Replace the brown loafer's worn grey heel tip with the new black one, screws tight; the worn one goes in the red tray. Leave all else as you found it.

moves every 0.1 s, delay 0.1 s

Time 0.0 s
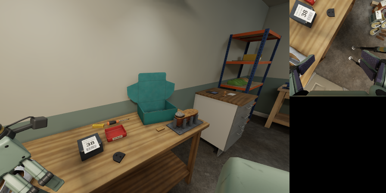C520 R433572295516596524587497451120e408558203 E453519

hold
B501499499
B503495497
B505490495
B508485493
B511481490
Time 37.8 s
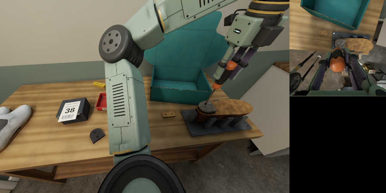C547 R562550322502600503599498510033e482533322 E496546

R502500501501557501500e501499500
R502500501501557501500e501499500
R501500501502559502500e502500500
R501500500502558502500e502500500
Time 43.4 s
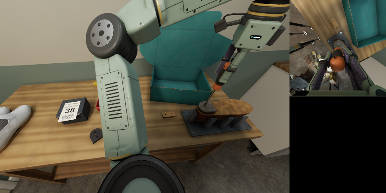C547 R562550321502600502547497588033e478527317 E496546

R500500501501557502500e509515512
R500500501502559502500e504505505
R501499501502557501500e501500501
R501500502501558501500e501500500
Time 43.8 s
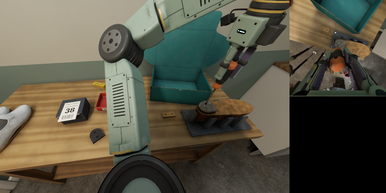C547 R562550321502600503598498521033e482533322 E496546

R501500502501557502500e501500500
R502500501502558501500e501500500
R502499501502559501500e501500500
R502500501501559502500e501499499
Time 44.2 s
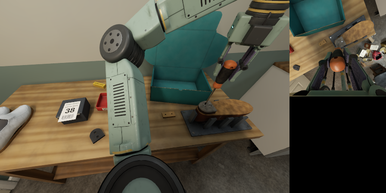C547 R562550322502600503580500440033e482533322 E496546

R502500501501558502500e502499500
R502500500501557501500e501500500
R501499500501558501500e501500500
R501499500501558501500e501500500
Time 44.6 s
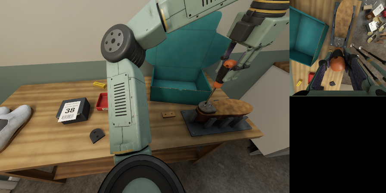C547 R563550322502600502518502402033e483533322 E496546

R501500499502559501500e501499500
R501500499502558502500e501499500
R500500499501557502500e501500500
R500500499501557502500e500500500
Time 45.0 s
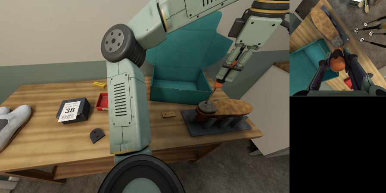C547 R564550322502600503437504423033e483533322 E496546

R499500500501557501500e499500500
R499499499501558501500e499500500
R499500499501559502500e499500499
R499500499502555502500e500499499
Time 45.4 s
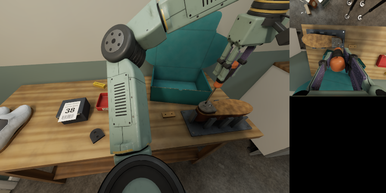C547 R563550322502600502400503496033e483533322 E496546

R500500500501538501500e499500500
R500500500500521500500
R500500500500509500500e500500500
hold
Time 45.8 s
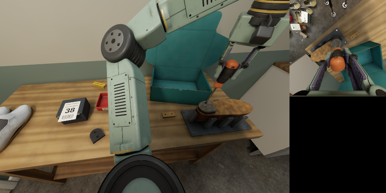C547 R563550322502600502416501554033e483533322 E496546

hold
R498500497
R497501495
R498504496500497500500
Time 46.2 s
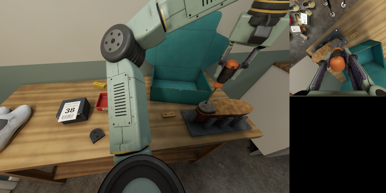C547 R563550321502600503416501554033e483533322 E496546

R500507499500491500500
R501506501499472500500
R501502501499453499500e493487490
R501502501499443498500e496493494
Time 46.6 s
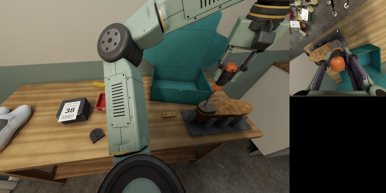C547 R563551320502600503404501528033e480530319 E496546

R501502501498440499500e498495496
R501502502498441499500e497493494
R500502501498440498500e497495496
R500502501499441499500e498499499
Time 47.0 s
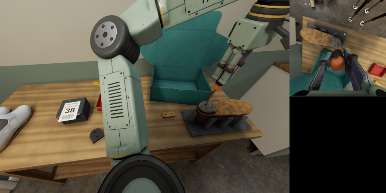C547 R563551321502600502416503445033e479527317 E496546

R500502502499440499500e500501500
R500502502499441499500e500501500
R499502501498440498500e499502501
R499502501498440498500e498501501
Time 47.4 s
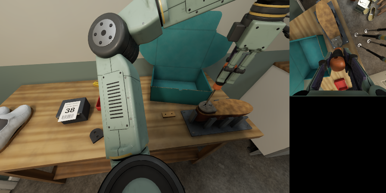C547 R563551321502600503477503403033e479527317 E496546

R499502501499441499500e499501501
R499502501499440499500e499501500
R499502501499440499500e498501500
R499502501498441498500e498501500
